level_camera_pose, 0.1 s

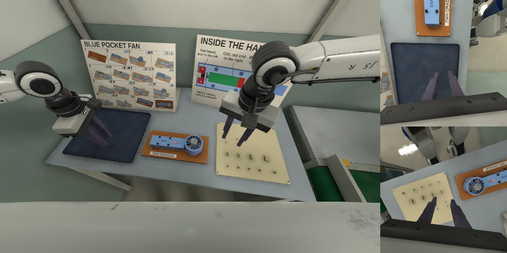R 146 381 217, 1 100 0, -83 1 56, 44. L -325 425 240, 0 100 0, 3 0 -100, 29. Base. Head 0 55. Camera 494, 0 82 57, 100 0 0
R537595304501600500417501556044 L419606310500600500503500400029 B500500500 E500500

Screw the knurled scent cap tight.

done
